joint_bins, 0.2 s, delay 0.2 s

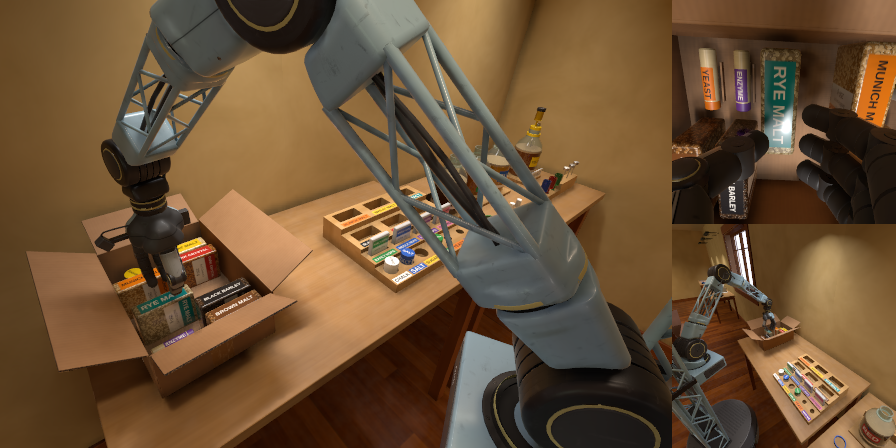R joints -6 39 -14 94 12 49 11, 767 -58 136, 0 0 -100, 91 -41 0, 28, tips 0 -26 176, 30 25 178, 0 25 179, -30 25 178. Torso joints 503. Base. Camera 231 338 667, 32 -78 -54, -91 -40 5

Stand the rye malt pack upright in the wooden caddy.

128 128 128 128 128 128 128 46 128 128 128 128 128 128 128 128 128 128 128 128 128 128 128 128
